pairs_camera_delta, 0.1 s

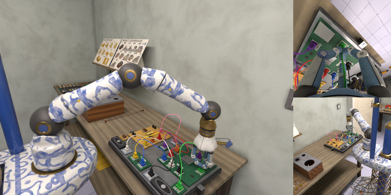R 238 286 711, -2 94 33, -66 24 -71, 0, tips 0 -8 147, 6 6 145, -5 5 145. Base. Camera 588, 2 -94 -33

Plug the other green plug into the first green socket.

position x=+0 y=+0 z=+0 rotation rx=-0.1 ry=+0.1 rz=+0.3 thumb thumb_x=+0 thumb_y=+9 thumb_z=-7 index index_x=-2 index_y=-2 index_z=-1 middle middle_x=+3 middle_y=+1 middle_z=+0
